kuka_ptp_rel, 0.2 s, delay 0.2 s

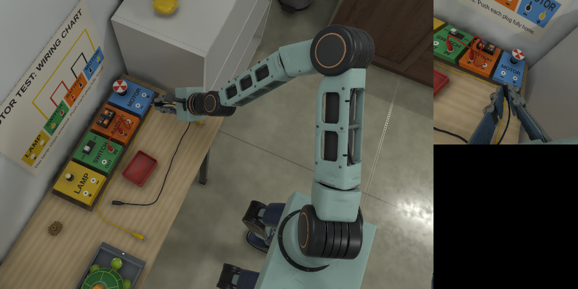R joints 69 54 42 121 5 -21 84, 564 -234 102, 71 -6 -70, 42 -76 49, 11. Torso joints 390. Base. Camera 237 204 1140, 10 -35 -93, -91 -40 5

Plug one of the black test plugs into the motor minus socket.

PTP_REL {A1 -6.25, A2 -3.20, A3 -5.45, A4 -1.08, A5 -4.66, A6 1.40, A7 -8.90}
GRIP(0.1)
